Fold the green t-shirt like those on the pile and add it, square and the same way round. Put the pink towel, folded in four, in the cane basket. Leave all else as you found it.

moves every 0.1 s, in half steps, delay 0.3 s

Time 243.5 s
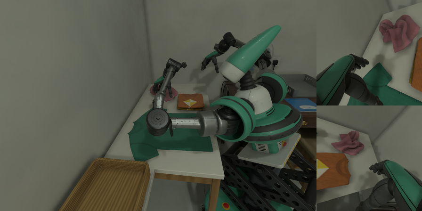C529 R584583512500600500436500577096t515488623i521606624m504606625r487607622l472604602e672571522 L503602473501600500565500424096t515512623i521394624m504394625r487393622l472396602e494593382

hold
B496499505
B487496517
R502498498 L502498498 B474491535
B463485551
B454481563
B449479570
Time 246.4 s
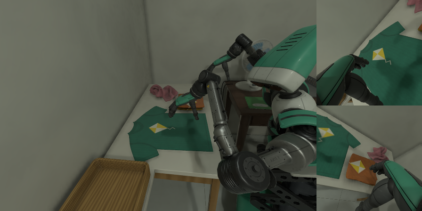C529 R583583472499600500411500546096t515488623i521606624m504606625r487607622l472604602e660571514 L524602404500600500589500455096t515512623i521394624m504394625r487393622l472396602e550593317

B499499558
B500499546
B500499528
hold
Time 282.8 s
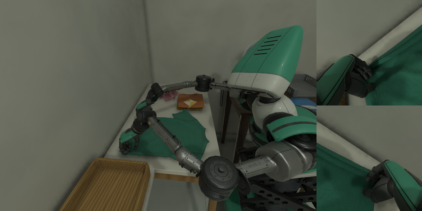C529 R467634455501600500405501530015t515532624i521561625m504561625r488563622l472565609e566596486 L457634391501600500598499482014t515468624i521439625m504439626r487438622l472436610e535601322

R467500510 L464498500
R471500509 L468498502
R477500509 L474500501
R483500506 L482500502
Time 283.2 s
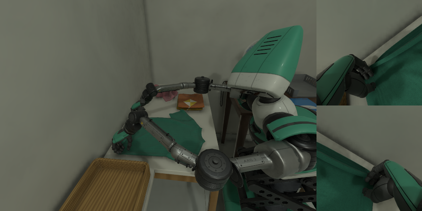C529 R459634457501600500405501531015t515532624i521561625m504561625r488563622l472565609e562596479 L449634391501600500598499482014t515468624i521439625m504439626r487438622l472436610e534601329

R490500503 L490500501
Rm500501500 L496498500
hold
hold
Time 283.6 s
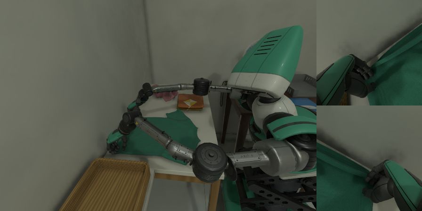C529 R454634459501600500405501531014t515532624i521561625m504561625r488563622l472565609e560596472 L443634391501600500598499482014t515468624i521439625m504439626r487438622l472436610e533600334

hold
Ri500501500
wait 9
R500498500t499500500i499501501m500502501
R500494500i499502501 L502494500
R502488498t500498500i500503501m500504501r500502500l500502500 L504486500
R508480497i500503500m500503500 L506478501
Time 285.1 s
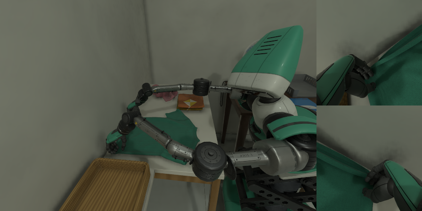C529 R454634459500600500405500531015t515532624i521562625m504562625r488563622l472565609e559596471 L443634391500600500598500482014t515468624i521439625m504439626r487438622l472436610e533600335

R514474496i501501499m500501499 L508474503
R522472495t500497500i500502499m500502499r500503500l500503500 L511476507
R531474492t500498500i500501500m500501500r500502500l500502500 L511482511
R549474484500496500500t500495500i500504500m500504500r500504500l500504500 L512486521500504500500
